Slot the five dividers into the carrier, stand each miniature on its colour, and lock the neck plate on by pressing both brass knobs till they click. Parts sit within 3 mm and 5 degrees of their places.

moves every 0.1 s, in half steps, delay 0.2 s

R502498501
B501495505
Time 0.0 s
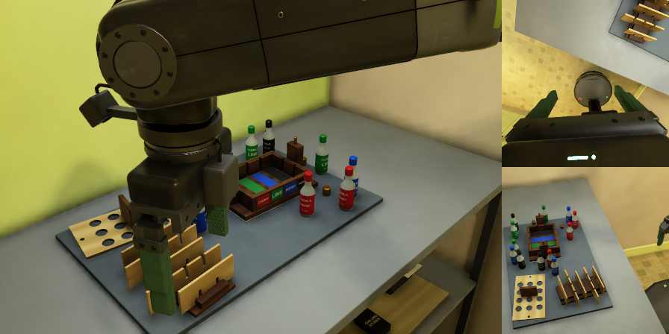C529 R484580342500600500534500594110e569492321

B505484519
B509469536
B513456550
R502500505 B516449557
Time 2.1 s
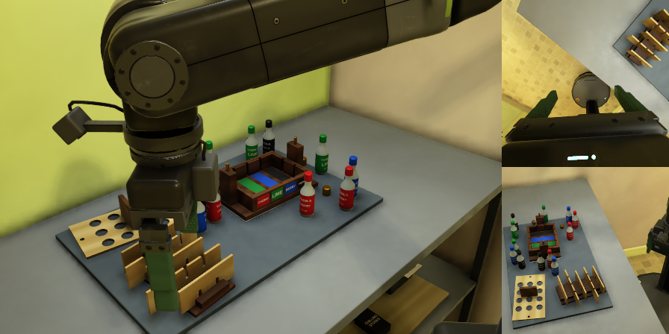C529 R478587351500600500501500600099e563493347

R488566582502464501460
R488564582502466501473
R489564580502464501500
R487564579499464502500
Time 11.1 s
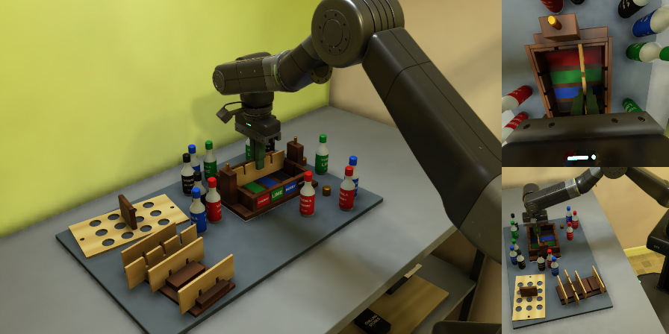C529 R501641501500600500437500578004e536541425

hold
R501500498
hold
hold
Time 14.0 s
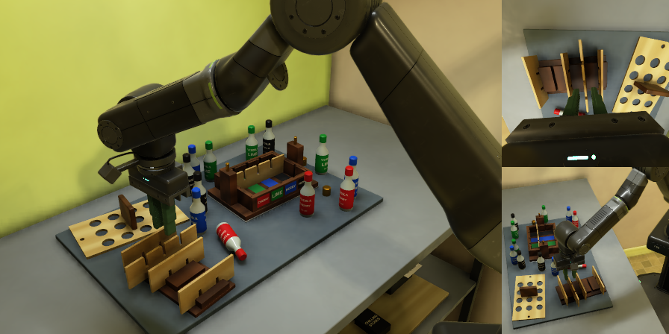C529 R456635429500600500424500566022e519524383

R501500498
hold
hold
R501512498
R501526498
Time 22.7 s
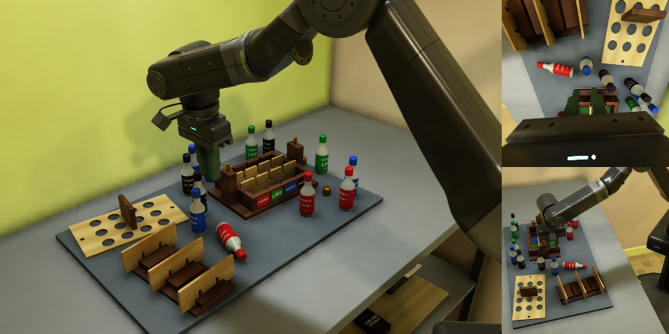C529 R474623460506600505430500572022e528523396

R430516427504494497500
R434526429504494497500
R441536437
R458542455500498500500
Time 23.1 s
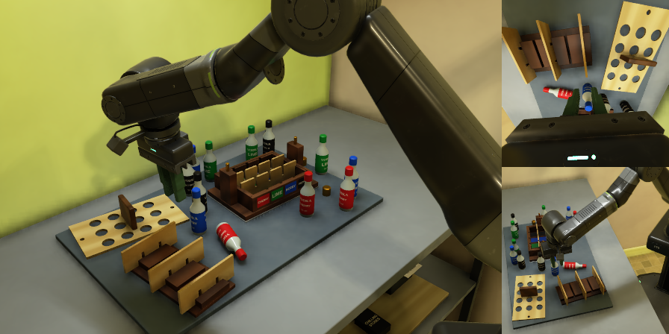C529 R459625445507599508427500568022e519526388

R477540474500498500500
R492526489
R498510495
hold
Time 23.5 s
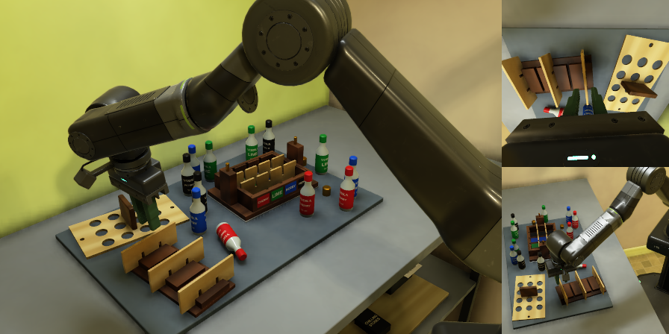C529 R449635435509599509425500567022e511533384

R503500499
hold
hold
R501512498
R501526498
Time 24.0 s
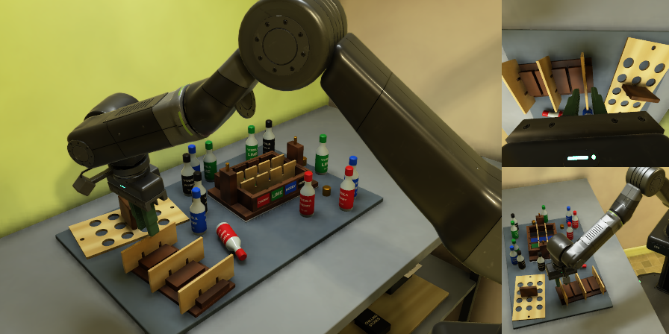C529 R448636435508599509425500567022e511533384

R503534499
R503532499
R504522497
R502510496
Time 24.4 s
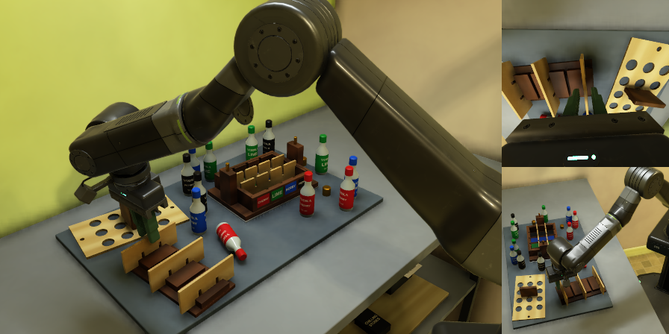C529 R448641435508599509425500566022e510535385

hold
hold
R501498498500500500478
hold
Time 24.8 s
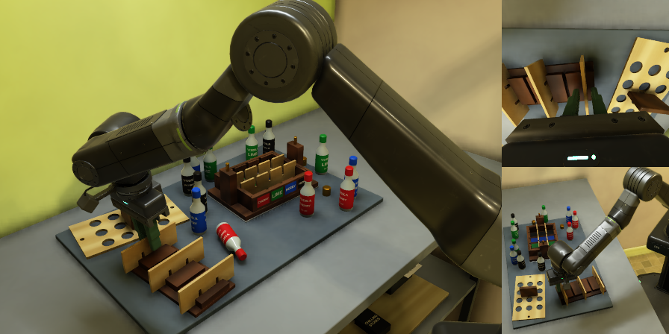C529 R448644435508599509425500567022e509537385

hold
hold
hold
hold
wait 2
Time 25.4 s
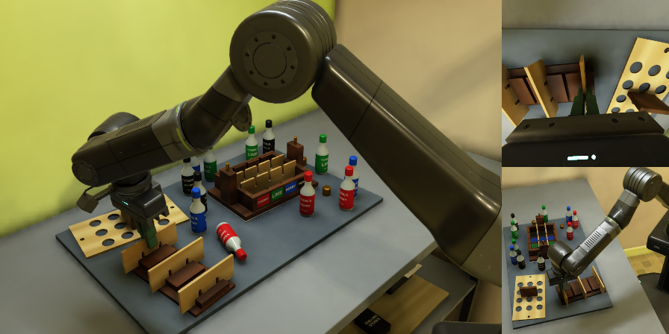C529 R448644435508599509425500567004e509537385

R503478499
R504456500
R508430506500508500500
R516418513500518500500
R524422522500528500500
R531436530500534500500
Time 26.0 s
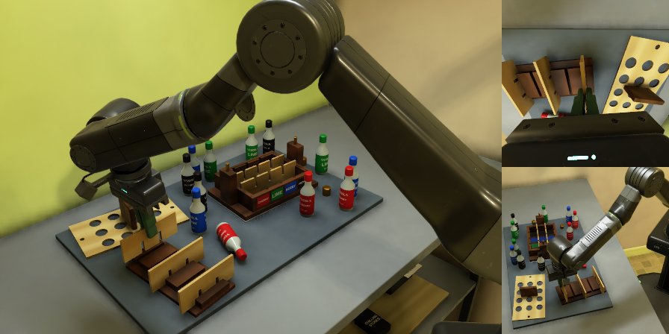C529 R449633436509599509428500570004e513531384

R538452539500536500500
R544458541500536500500
R546466545500538500500
R547472548500538500500
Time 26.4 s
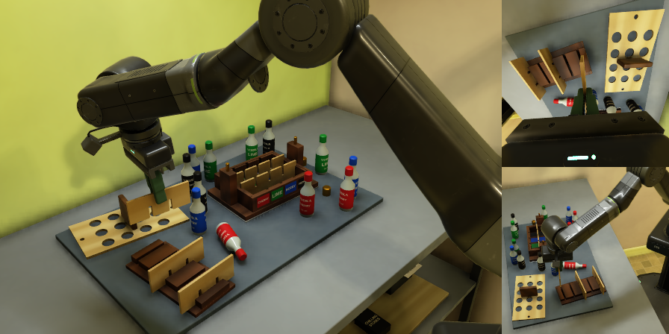C529 R455622442510599507445500583004e518527387

R549478549501536498500
R549482549501536498500
R551486550500536500500
R551488550500536500500
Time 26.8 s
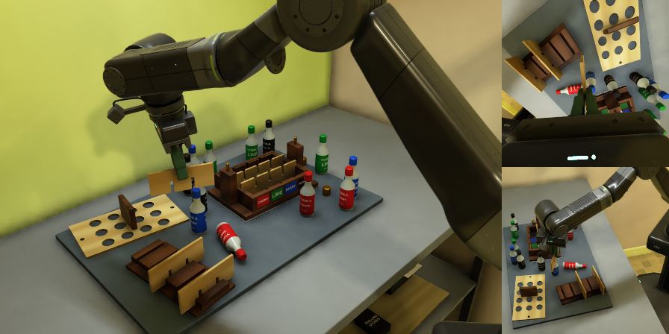C529 R466615454512599503473500596004e524525394

R551490550500536500500
R551492550501536498500
R550494551503536499500
R550496551502536501500
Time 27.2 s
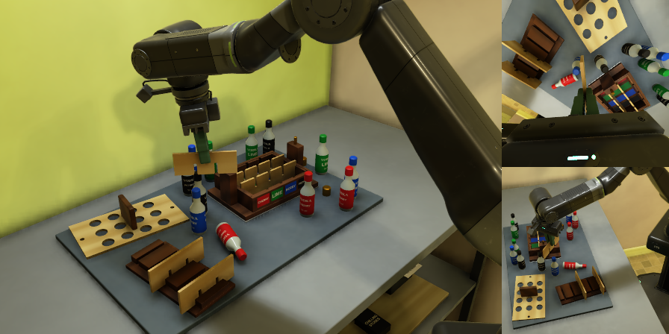C529 R477613465512599499501500600004e529525401

R551498550500536500500
R551500550500536500500
R550500551500536500500
R550502551500536500500
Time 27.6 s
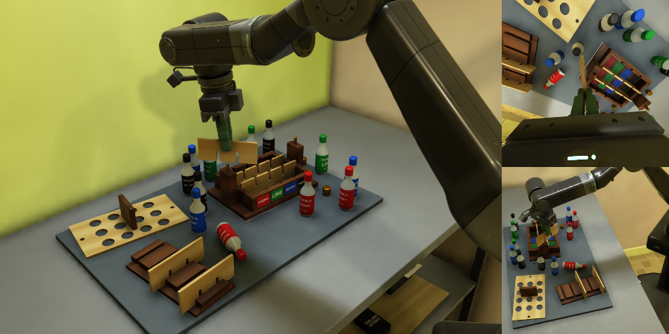C529 R487613475512599497524500597004e532526406

R550504551500536500500
R549508549502536501500
R549510549502536501500
R549516549500536500500
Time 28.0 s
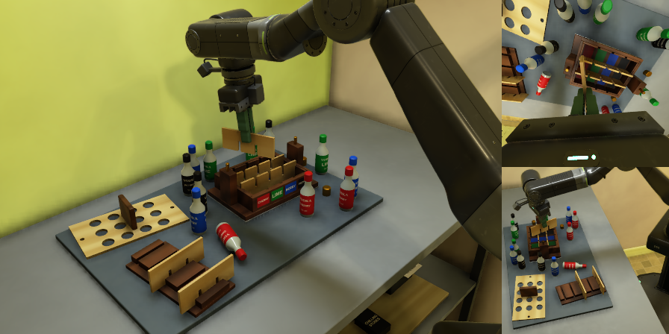C529 R497614487511599494550500587004e536529414

R549530549500534500500
R545540547500532500500
R534546534501522498500
R521544520
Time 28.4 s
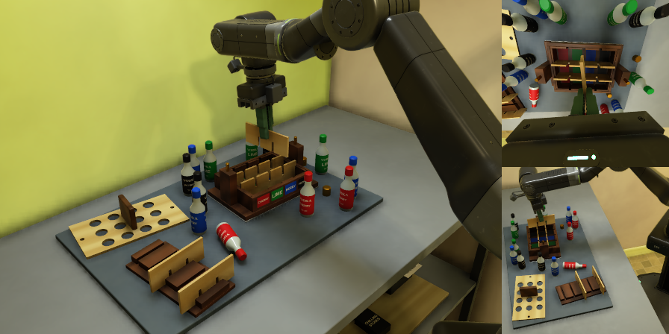C529 R509620499508599491573500568004e541536424

R509528505502502501500
R504512500
hold
hold
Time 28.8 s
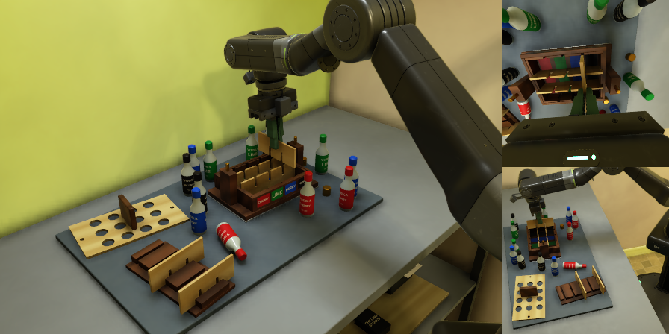C529 R512628503508599491578500563004e542539427

hold
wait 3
R502512496
R502526496
R502526496
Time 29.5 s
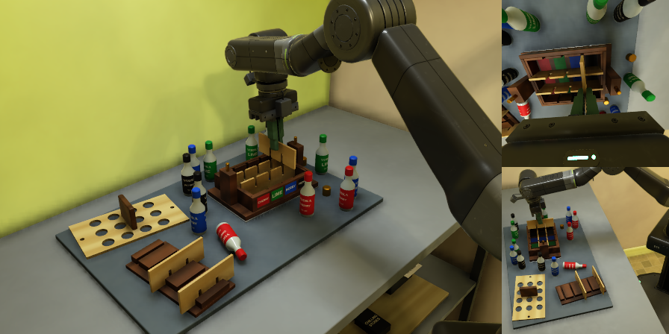C529 R512628503508599491578500563004e542540427

R501516498
R501508498
R502506496
R502502496
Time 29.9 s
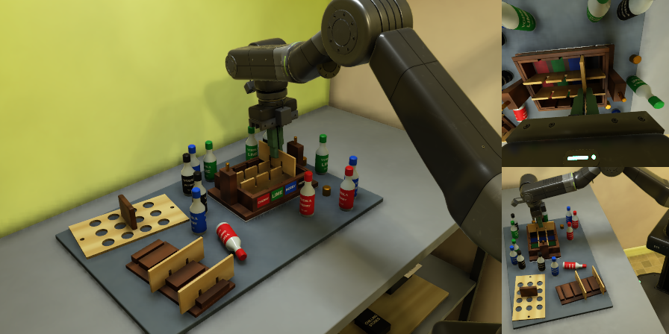C529 R512634503508599491578500563004e541542428

hold
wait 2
R503512499
R503526499
R502534496
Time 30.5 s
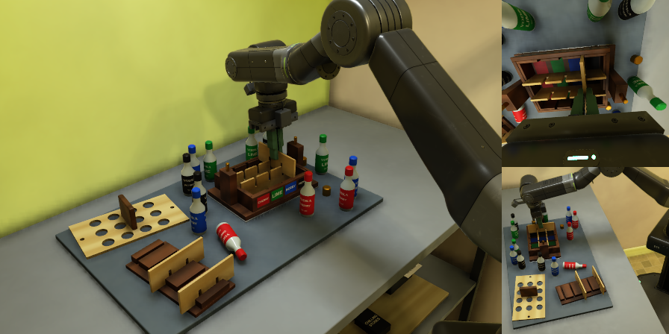C529 R512634503508599491578500563004e541542428

R502530496
R501520498
R501510498500500500519
hold
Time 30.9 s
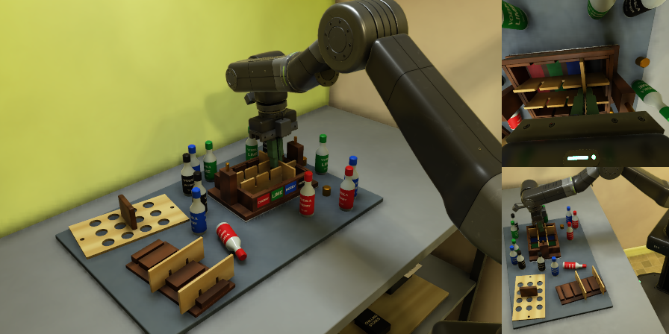C529 R512641503508599491578500563004e540545430

hold
hold
hold
hold
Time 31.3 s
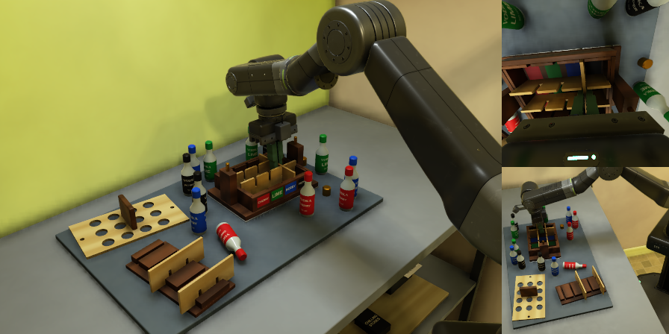C529 R512642503508599490578500563014e540545430

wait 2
R503476499
R500454496
R492432480500510500500
R481424463500522500500
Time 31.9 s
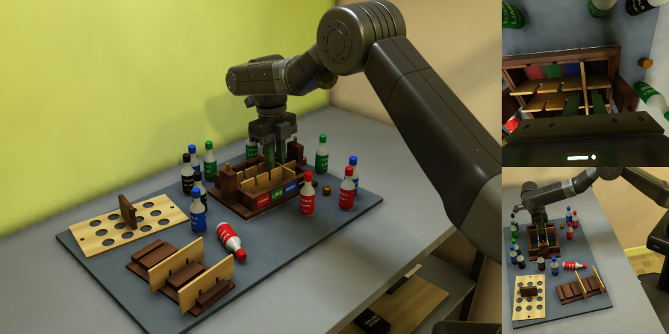C529 R512641503508599490578500563023e540545430

R470432446500532500500
R463454433500536500500
R460472427500538500500
R459482424500538500500
